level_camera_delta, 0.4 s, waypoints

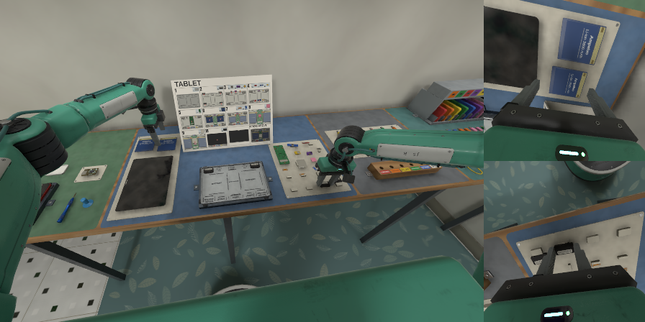R 316 558 400, 0 100 0, -100 0 -7, 37. L -361 509 620, 0 100 -1, -13 1 99, 98. Base. Camera 573, 0 74 67, 100 0 0

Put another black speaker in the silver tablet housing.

R480480495500515499498 L500500500500499500500 B500500500
